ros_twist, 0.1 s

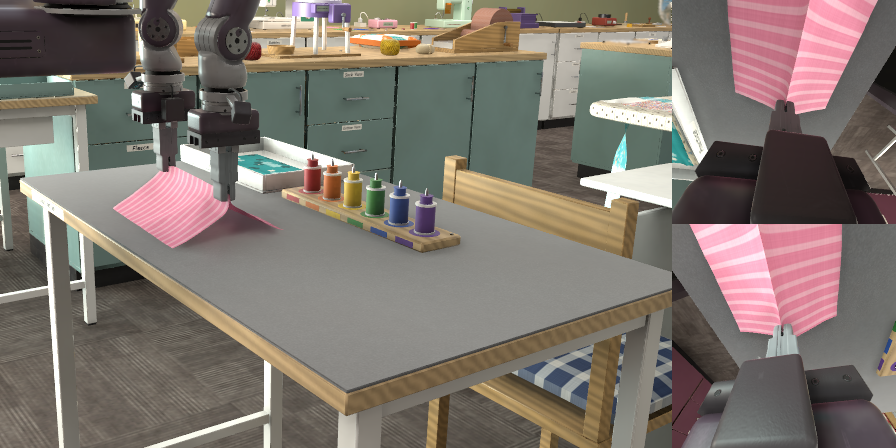R 261 -176 71, 0 0 -100, 100 -5 0, 2. L 272 38 73, 1 -1 -100, -100 5 -1, 2. Base. Camera -353 -1255 378, 58 76 -28, 80 -60 3

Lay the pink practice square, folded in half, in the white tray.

right_twist: {linear: {x: -0.002, y: 0.000, z: 0.146}, angular: {x: 0.00, y: 0.00, z: 0.00}}
right_gripper: {position: 0.002}
left_twist: {linear: {x: 0.005, y: -0.003, z: 0.144}, angular: {x: 0.00, y: 0.00, z: 0.00}}
left_gripper: {position: 0.000}
cmd_vel: {linear: {x: 0.000, y: 0.000}, angular: {z: 0.00}}
